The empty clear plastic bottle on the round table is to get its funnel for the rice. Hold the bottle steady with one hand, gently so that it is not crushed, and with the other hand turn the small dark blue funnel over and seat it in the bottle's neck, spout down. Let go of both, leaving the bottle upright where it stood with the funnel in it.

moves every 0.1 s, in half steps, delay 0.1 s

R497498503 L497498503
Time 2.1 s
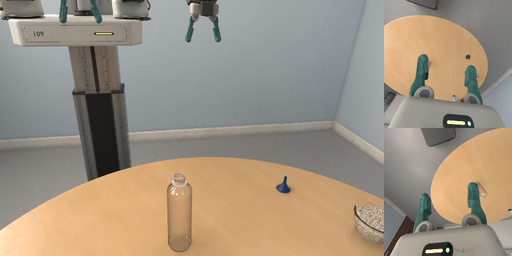C525 R430515444500600500598500517072e376425488 L509528462500600500598500517072e463426502

R497500503 L496500501
R496506501e500508500 L496506501e500508500
R496514501e500516500 L498512501e500516500
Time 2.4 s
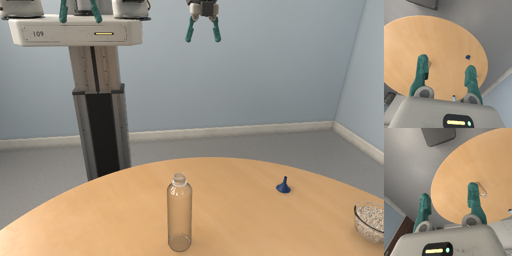C525 R429515444500600500598500517072e376426488 L509528462500600500598500517072e464426502

R498522501e500524500 L499520502e499524502
R499528502e500532500 L499528502e498530501
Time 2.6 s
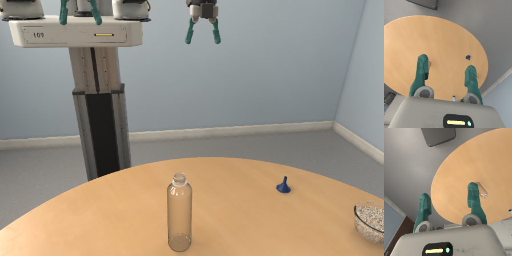C525 R429517444500600500598500517072e376428488 L509530462500600500598500517072e464428502

R497536503e498540501 L497536503e498540501
R497542503e498544501 L496542501e500544500
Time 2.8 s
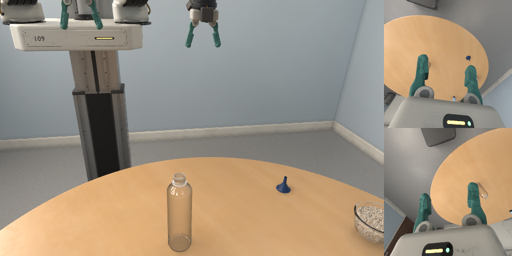C525 R430520444500600500598500517072e376432488 L509533462500600500598500517072e464432502

R496550501e502546499 L496550501e504546499
R498554501e505546496 L497552503e505546496
